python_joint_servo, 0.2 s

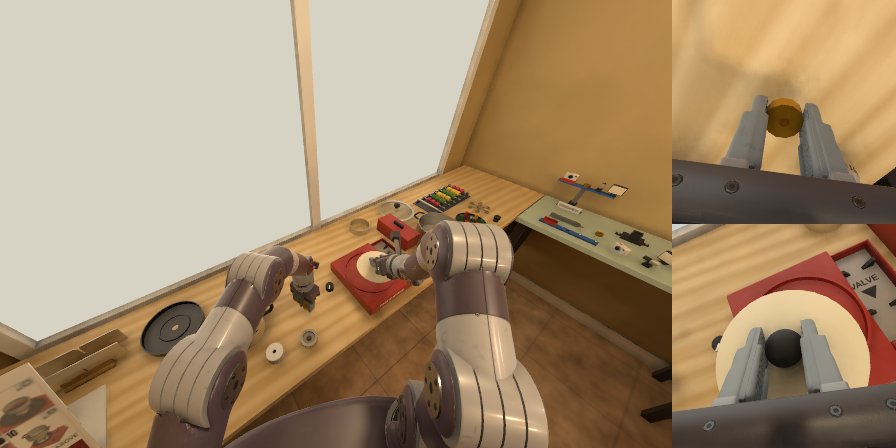R joints 21 0 50 102 130 28 28, 511 -280 214, 76 9 -64, 11 -99 -1, 31. L joints -25 50 24 67 0 40 159, 495 -16 49, -1 1 -100, -72 -70 1, 30. Torso joints 705. Base. Camera 27 -21 812, 75 -17 -63, -22 -98 0
right.servo_j([0.375, -0.006, 0.880, 1.782, 2.261, 0.485, 0.495])
right.gripper.move(0.031)
left.servo_j([-0.439, 0.872, 0.414, 1.173, 0.001, 0.694, 2.783])
left.gripper.move(0.030)
torso.move(0.705)
base.move(0.000, 0.000, 0.000)

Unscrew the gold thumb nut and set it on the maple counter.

right.servo_j([0.375, -0.007, 0.880, 1.783, 2.260, 0.487, 0.495])
right.gripper.move(0.000)
left.servo_j([-0.447, 0.932, 0.422, 1.139, -0.004, 0.652, 2.792])
left.gripper.move(0.001)
